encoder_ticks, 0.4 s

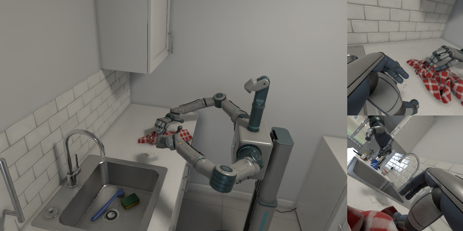R joints 107 62 55 87 30 -55 -94, 600 -168 992, 27 65 -71, 26 66 71, 36, tips 15 22 122, 24 73 123, 6 73 123, -9 31 78, -19 32 71. L joints 124 60 62 116 -59 -33 60, 519 31 1064, -15 -71 -69, -98 21 0, 45, tips 15 -17 122, 21 -78 123, 4 -78 123, -13 -78 119, -27 -80 107. Torso joints 773. Camera 317 1232 1881, 12 -88 -47, -98 -17 5
3270,2758,2677,3036,2392,1425,981,36,15,22,122,24,73,123,6,73,123,-9,31,78,-19,32,71,3463,2729,2748,3373,1382,1677,2727,45,15,-17,122,21,-78,123,4,-78,123,-13,-78,119,-27,-80,107,773

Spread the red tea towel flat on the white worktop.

3253,2755,2681,3050,2399,1444,952,36,15,22,122,23,73,123,6,73,123,-9,31,77,-17,32,71,3463,2729,2748,3373,1382,1676,2727,46,15,-17,122,21,-77,123,4,-78,123,-13,-77,120,-28,-80,107,773
